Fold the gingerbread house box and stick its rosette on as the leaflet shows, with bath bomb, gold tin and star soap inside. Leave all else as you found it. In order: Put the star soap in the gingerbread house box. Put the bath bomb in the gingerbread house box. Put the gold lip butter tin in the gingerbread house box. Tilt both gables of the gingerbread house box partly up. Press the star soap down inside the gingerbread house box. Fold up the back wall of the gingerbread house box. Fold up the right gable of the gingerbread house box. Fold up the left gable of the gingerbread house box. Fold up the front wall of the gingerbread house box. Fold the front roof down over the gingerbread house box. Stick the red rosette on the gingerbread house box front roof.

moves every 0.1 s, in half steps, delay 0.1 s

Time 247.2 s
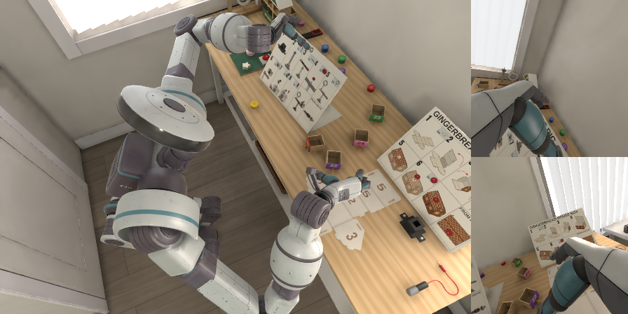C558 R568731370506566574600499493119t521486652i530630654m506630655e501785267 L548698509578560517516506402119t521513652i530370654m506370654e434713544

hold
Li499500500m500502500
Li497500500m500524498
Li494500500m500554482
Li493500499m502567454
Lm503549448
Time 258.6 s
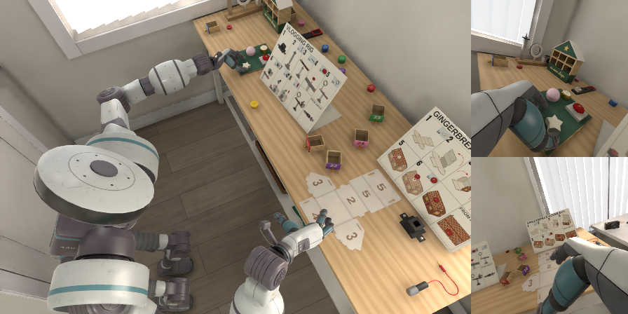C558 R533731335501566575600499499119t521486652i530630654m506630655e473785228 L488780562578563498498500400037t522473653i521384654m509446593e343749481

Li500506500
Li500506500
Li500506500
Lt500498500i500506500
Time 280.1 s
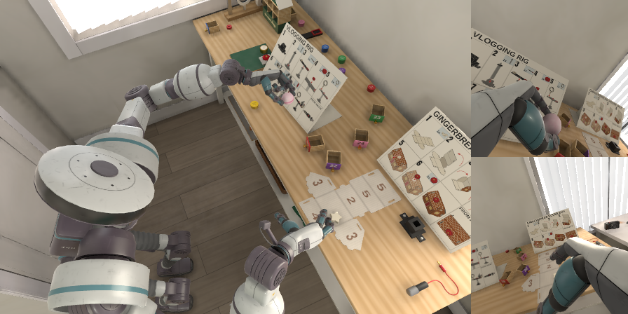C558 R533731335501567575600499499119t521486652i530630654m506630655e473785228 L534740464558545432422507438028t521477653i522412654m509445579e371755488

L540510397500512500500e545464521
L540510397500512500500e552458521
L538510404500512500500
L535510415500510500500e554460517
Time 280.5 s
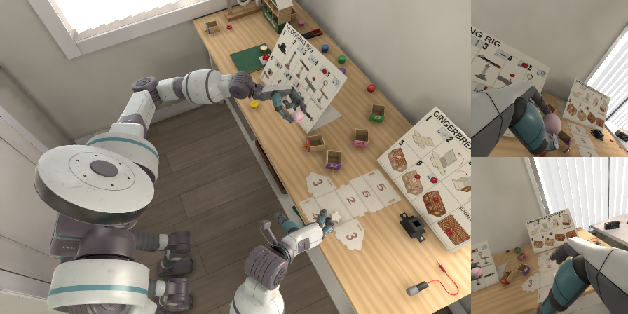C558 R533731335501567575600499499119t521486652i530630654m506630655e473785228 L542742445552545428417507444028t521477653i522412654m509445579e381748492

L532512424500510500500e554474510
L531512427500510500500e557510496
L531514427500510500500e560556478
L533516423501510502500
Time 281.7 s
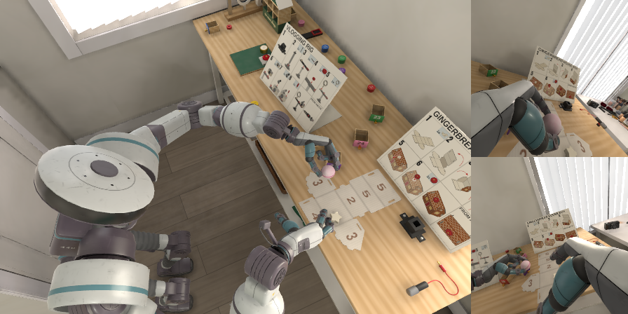C558 R533731335501567575600499499119t521486652i530630654m506630655e473785228 L565755386529551419405504468028t521477653i522412654m509445579e427770475

L543540408514518507500
L540546414517518508500
L529540435517516508500e564494463
L520530461514512507500e545488478
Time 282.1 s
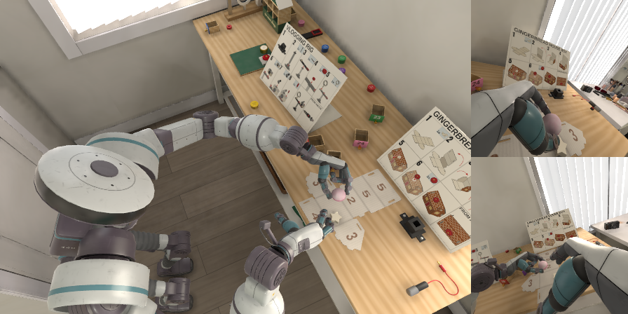C558 R533731335501567575600499499119t521486652i530630654m506630655e473785228 L574765367516560422402501481028t521477653i522412654m509445579e445773463

L510514486509506503500
hold
L498500501
hold
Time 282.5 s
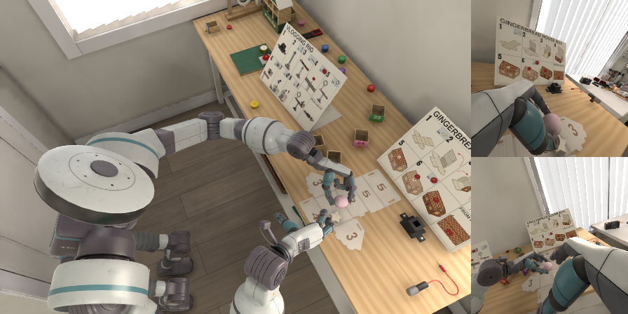C558 R533731335501566575600499499119t521486652i530630654m506630655e473785228 L575768365511565425401500485028t521477653i522412654m509445579e451772460

L498502501
L499522506
L497542509
L497548509
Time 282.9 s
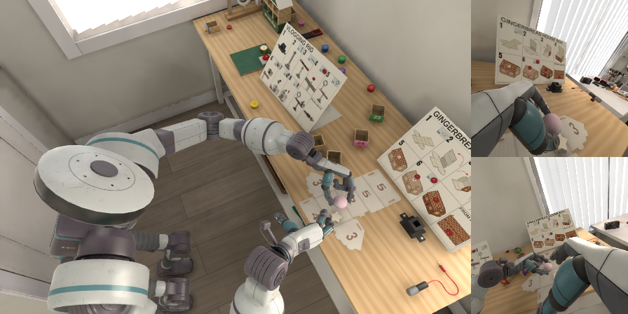C558 R533731335501566575600499499119t521486652i530630654m506630655e473785228 L575771365511565425401500485028t521477653i522412654m509445579e450772460

L498540508499498498500
L499532506
L498526501
L498514501
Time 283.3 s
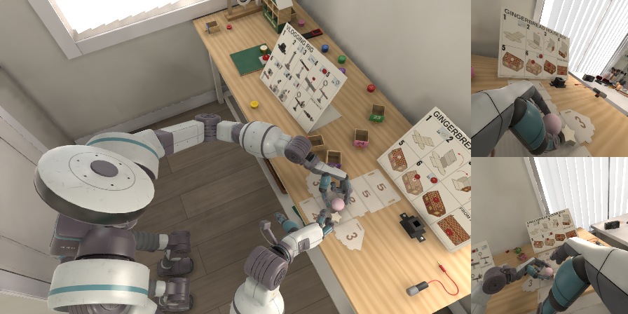C558 R533731335501566575600499499119t521486652i530630654m506630655e473785228 L575779366512565425401500485028t521477653i522412654m509445579e446776460

hold
hold
hold
Lt500491499
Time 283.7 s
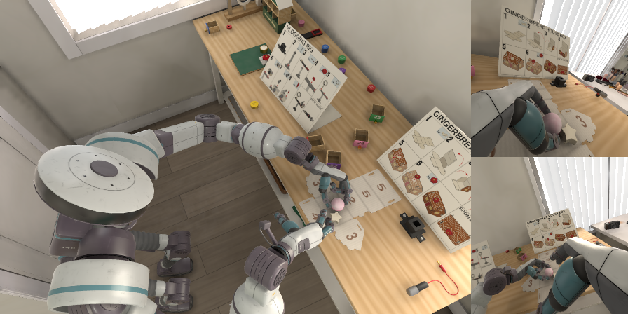C558 R533731335501566575600499499119t521486652i530630654m506630655e473785228 L575780367512565425401501484028t522476653i522412654m509445579e446776460

L499502498t500496499i501505499
L500500500t499500500i500499500
L500498500t500501500
L500494500t500501500
L499484503t500501500i500499500
L498470508t500501500
L497456514t500505500i499494500m500500501
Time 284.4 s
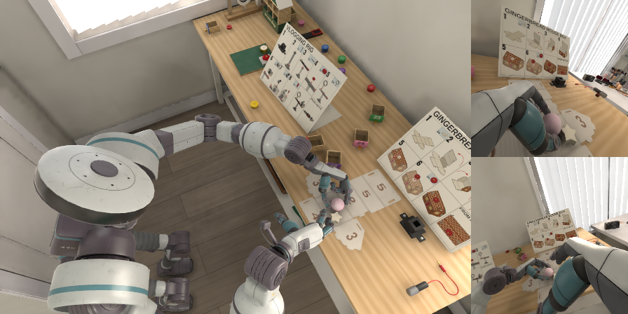C558 R533731335501566575600499499119t521486652i530630654m506630655e473785228 L575779367512565425401500485030t522478653i522410654m509445579e446776460

L496448519501498502500t500508500i499490500m500501507e508470519
L486440538507490507500t500510500i500488500m500500507
L473436558513482513500t500510500i500488500m500500507
L460442578514480515500t500508500i500491500m500500507
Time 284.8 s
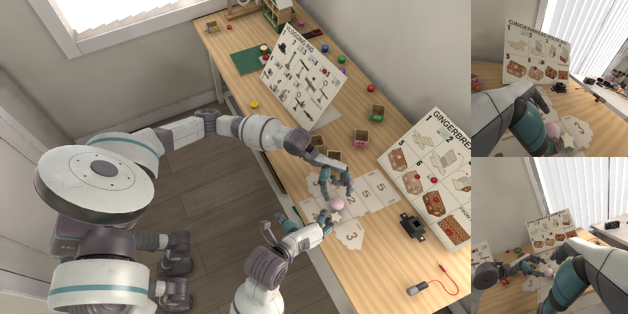C558 R533731335501566575600499499119t521486652i530630654m506630655e473785228 L574770370513565425401499483039t522484653i521403654m509446583e447770464

L453452588510484512500t500504500m500500506
L449460593507486510500
L449466593507488510500i500499500m500500502e441444563
L450468595505488508500e437438560
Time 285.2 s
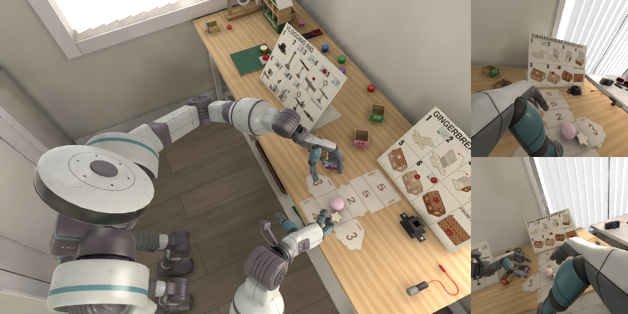C558 R533731335501566575600499499119t521486652i530630654m506630655e473785228 L564758389516573434406492468053t522492653i521392655m509445592e439760475

L449470598504488507500
L447474599504490507500
L449476598504492507500
L451478601504492507500
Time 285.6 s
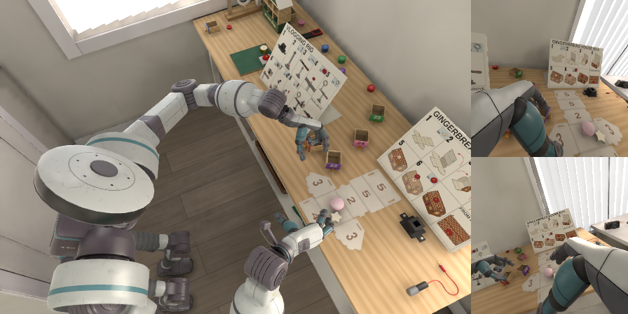C558 R533731335501566575600499499119t521486652i530630654m506630655e473785228 L553751409519576438409489460053t522492653i521392655m509446592e424747487

L451482601503490505500
L451482601503490505500e406396542
L453484600503492505500e409372536
L457484595502492503500
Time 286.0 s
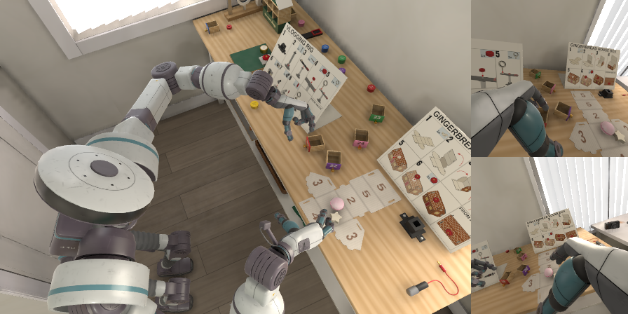C558 R533731335501566575600499499119t521486652i530630654m506630655e473785228 L544748428520578441412487454053t522492653i521392655m509446592e405729497

L463486589502492503500
L461488590502492503500e432346499
L459490598504492502500e433360489
L456490605503492501500e440384482
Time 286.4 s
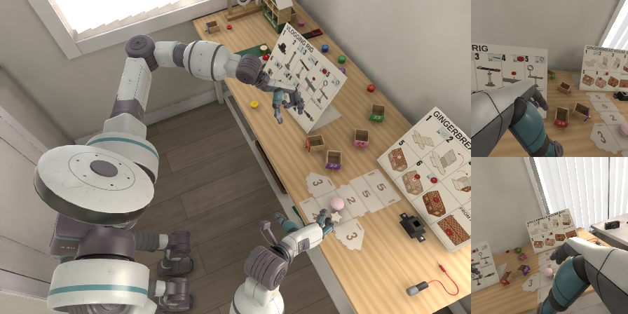C558 R533731335501566575600499499119t521486652i530630654m506630655e473785228 L535745447521580443415486449053t522492653i521392655m509446592e389697500

L457494607501492502500
L459496606502492503500
L460498607502492503500
L462498606502492503500
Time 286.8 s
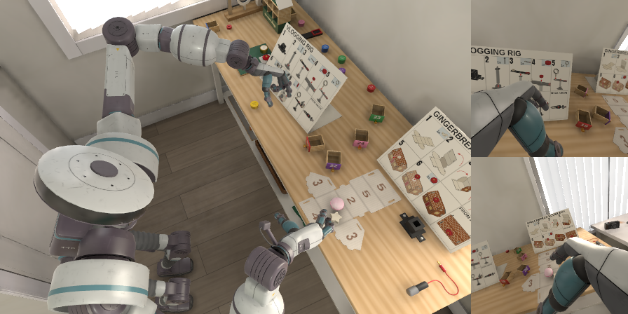C558 R533731335501566575600499499119t521486652i530630654m506630655e473785228 L525743472524581446419485443053t522492653i521392655m509446592e377677496

L462498606501490502500
L463502605501490502500
L465504607503492501500
L469506606503492501500
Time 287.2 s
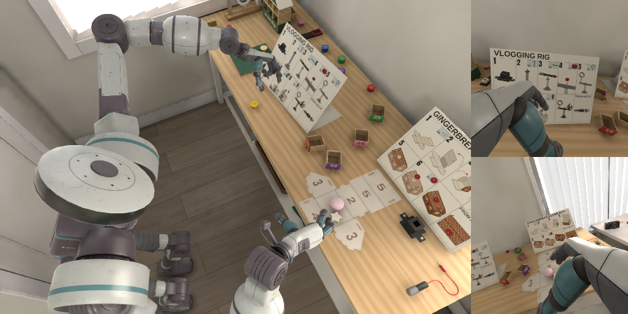C558 R533731335501566575600499499119t521486652i530630654m506630655e473785228 L517743494526581448423485438053t522492653i521392655m509446592e370673494

L469506606503492501500
L470508608503490501500
L470508608503490501500
L473510608502490499500
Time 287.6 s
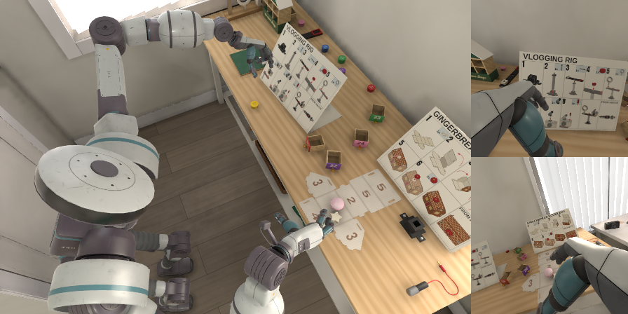C558 R533731335501566575600499499119t521486652i530630654m506630655e473785228 L510744517529582450427486433053t522492653i521392655m509446592e367675494

L475512607502492499500
L477516608502492499500
L480516609502490499500
L482520607502488499500
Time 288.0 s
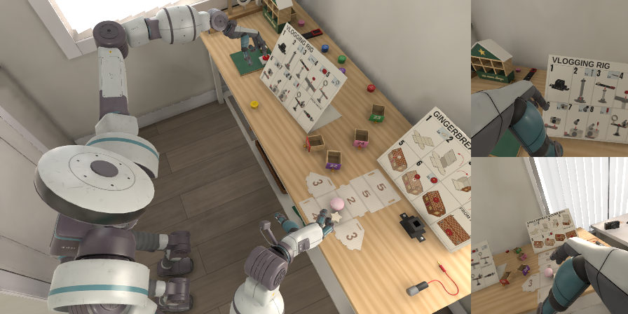C558 R533731335501566575600499499119t521486652i530630654m506630655e473785228 L505746540533581452431487429053t522492653i521392655m509446592e368681495

L483522609503488498500
L485524608503488498500
L489526608502488496500
L493528607503488493500
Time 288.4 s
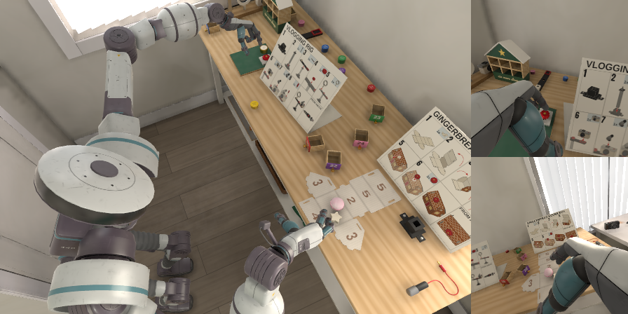C558 R533731335501566575600499499119t521486652i530630654m506630655e473785228 L501750560537581455436488424053t522492653i521392655m509446592e374690498

L498532606503488493500
L504538605505484492500
L513544601505482490500
L518542579506482487500
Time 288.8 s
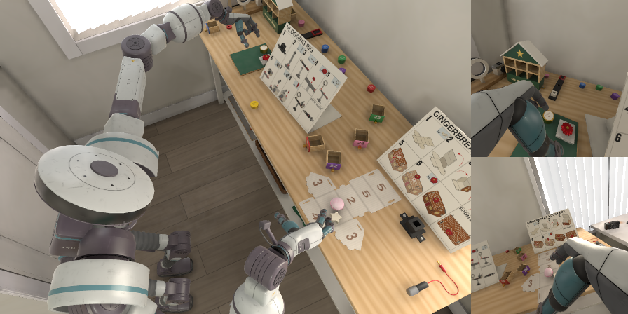C558 R533731335501566575600499499119t521486652i530630654m506630655e473785228 L500757586546579460443492418053t522492653i521392655m509446592e387702500

L522536548507482486500
L515520523507486488500
L507506507
hold
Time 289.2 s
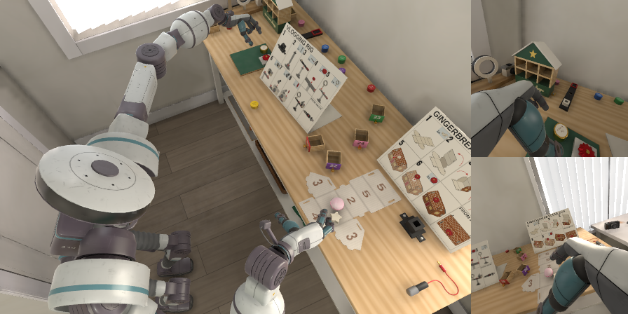C558 R533731335501566575600499499119t521486652i530630654m506630655e473785228 L505764598557576468452499412053t522492653i521392655m509446593e396711500

hold
hold
hold
L505510497t500497500i500502500
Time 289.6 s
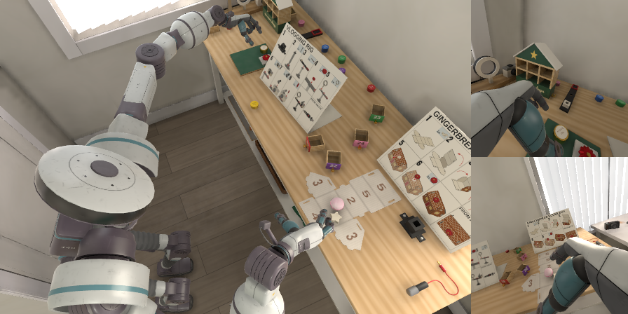C558 R533731335501566575600499499119t521486652i530630654m506630655e473785228 L505764598558576469453500412053t522492653i521392655m509446593e396711500

L508520495t500495500i500505500
L513526494498498501500t500495500i500505500
L513524494t500495500i500505500
L513522491t500496500i500505500
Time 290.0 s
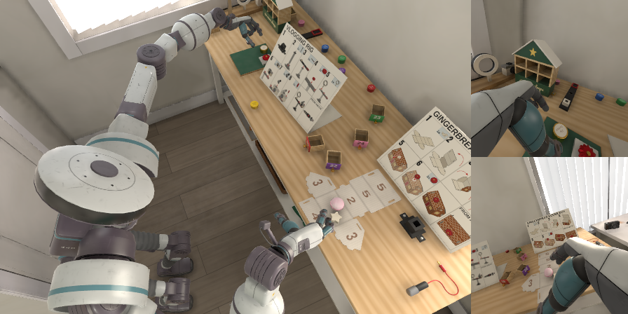C558 R533731335501566575600499499119t521486652i530630654m506630655e473785228 L506767597558576470453500412047t522488653i521396655m509446593e397712500

L513522491t500496500i500505500
L514524493t500496500i500505500
L514526493501498502500t500496500i500505500
L516526492t500496500i500505500
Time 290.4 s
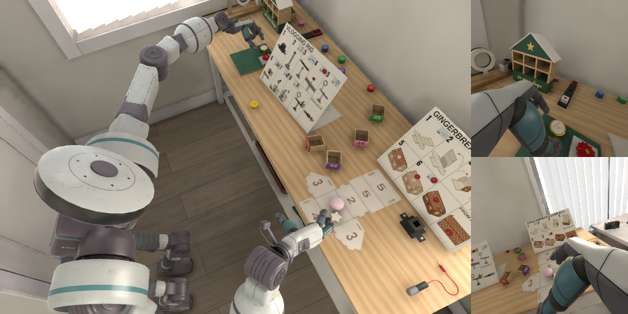C558 R533731335501566575600499499119t521486652i530630654m506630655e473785228 L509772596558576469454500411040t522484653i521402655m509446593e398714499

L518524491t499496500i500505500
L518524491t499496500i500505500
L518524491t500496500i501505500
L512514492t500496500i500505500
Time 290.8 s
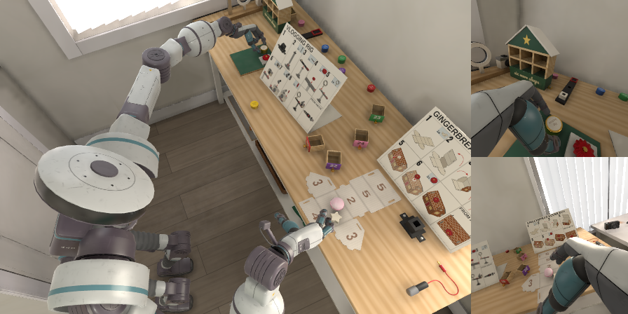C558 R533731335501566575600499499119t521486652i530630654m506630655e473785228 L512776594558576470454500411033t521480653i522407655m509446593e400717499

L503504498t500496500i500505500
Lt500496500i500504500
Lt500496500i500505500
Lt500499500i500501500
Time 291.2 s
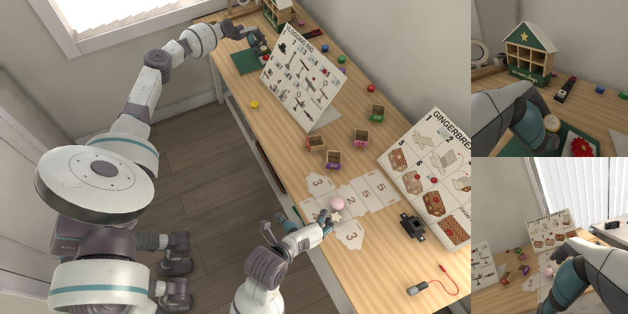C558 R533731335501566575600499499119t521486652i530630654m506630655e473785228 L514779593558576470454500411025t521475653i522413655m509446593e401718499

Lt501495499i501505499m500500499
Lt501491498i501509498m500501496
Lt501490498i502510498
Lt501489498i502511498m500500496
Lm500500496
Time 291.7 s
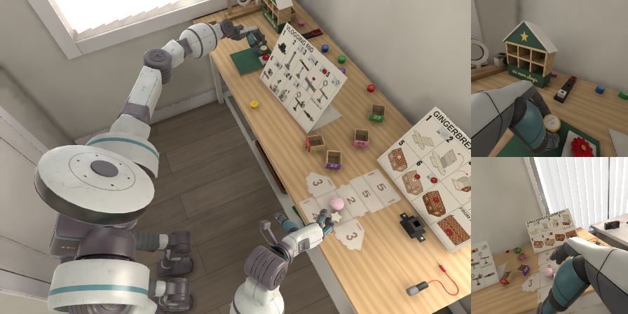C558 R533731335501566575600499499119t521486652i530630654m506630655e473785228 L514779593558576470454500411023t521473653i523414655m509446589e401718499

Li501511498m500500496
Lm500500496
hold
L500494500m500500496
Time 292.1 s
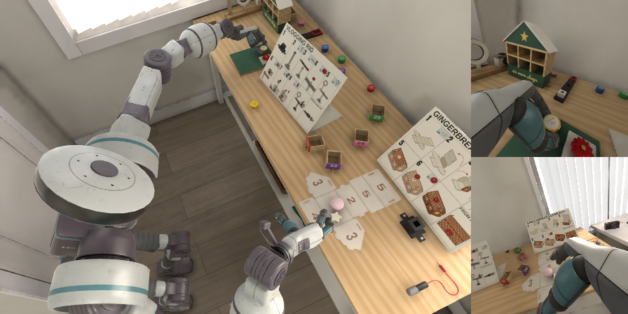C558 R533731335501566575600499499119t521486652i530630654m506630655e473785228 L514779593558576470454500411023t521473653i523415655m509446584e401718499

L500486500
L500474500
L500464500m500499498
L500454500
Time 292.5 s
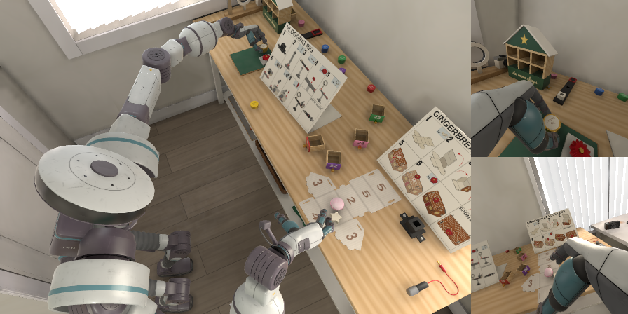C558 R533731335501566575600499499119t521486652i530630654m506630655e473785228 L514775593558576470455500411023t521473653i523415655m509446581e400716499

L499448496498502501500
L490442471495510508500m500499499
L482436440493518514500
L481438417493518514500
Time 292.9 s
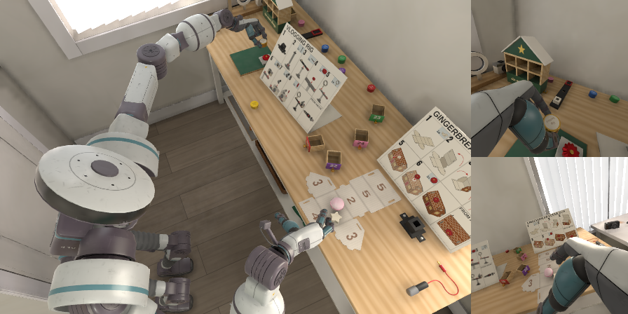C558 R533731335501566575600499499119t521486652i530630654m506630655e473785228 L513765589553578467451496413024t521473653i523415655m509445579e397712500

L485446404494516513500
L492456396495514510500
L497462392494514509500
L499464393495512508500e453458495
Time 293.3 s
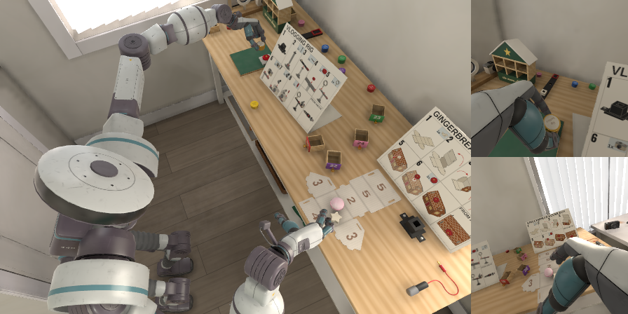C558 R533731335501566575600499499119t521486652i530630654m506630655e473785228 L510754568542581459443489419024t521473653i523415655m509444579e384699500

L501468392495512508500e456462491
L504470390496510505500
L508474387496510505500
L511476388496510505500
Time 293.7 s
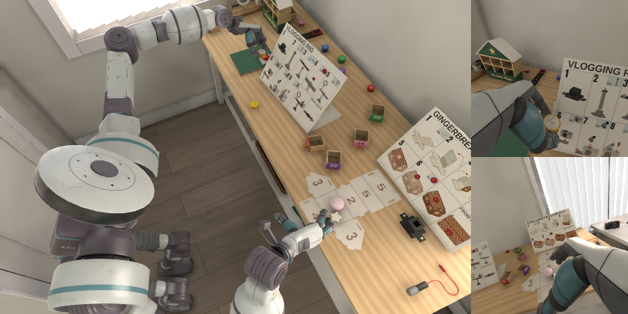C558 R533731335501566575600499499119t521486652i530630654m506630655e473785228 L510748549536582455438485423024t521473653i523415655m509444579e374689498

L512478390496510505500
L513482389496508505500
L515482388496508505500
L517484386498508504500
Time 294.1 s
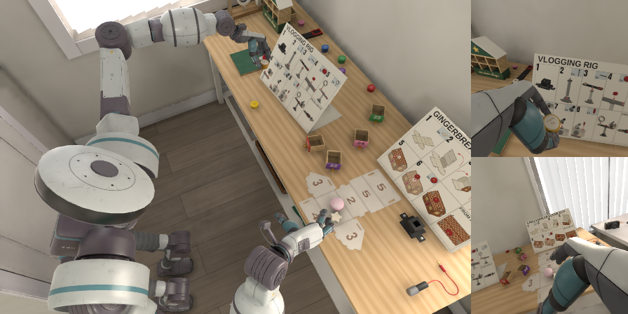C558 R533731335501566575600499499119t521486652i530630654m506630655e473785228 L512743522530582452434481427024t521473653i523415655m509444579e370682496

L518486388497508502500
L519488390497508502500
L520492389
L523494389498506501500e515508505
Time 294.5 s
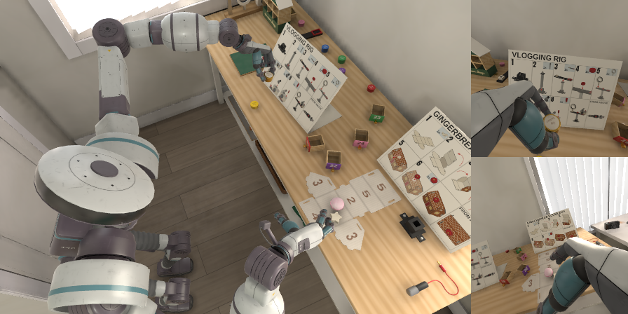C558 R533731335501566575600499499119t521486652i530630654m506630655e473785228 L516741499526583450431479430024t521473653i523415655m509444579e369678495

L525496388498508501500e520520509
L526498390498506501500e528528510
L527500392498506501500
L529502390498506501500
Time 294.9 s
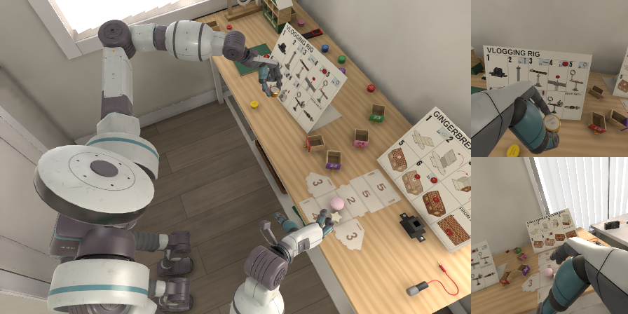C558 R533731335501566575600499499119t521486652i530630654m506630655e473785228 L521740475523583449429478433024t521473653i523415655m509444579e374681496

L530504389497506499500
L533506390497506499500
L534508392497506499500
L535512393500506500500
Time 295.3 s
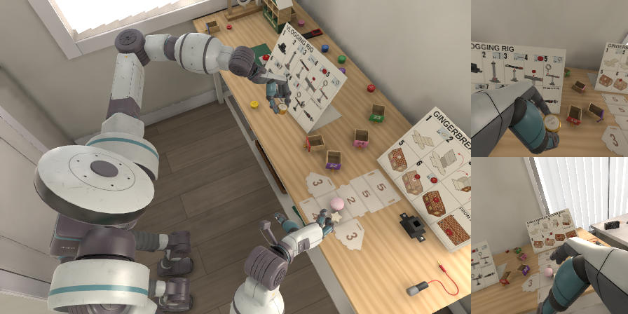C558 R533731335501566575600499499119t521486652i530630654m506630655e473785228 L528741452521582447426478436024t521473653i523415655m509444579e384693499

L538512394
L540514393499504498500e600622485
L540518393501506497500e601608475
L540520393501506497500e601596468
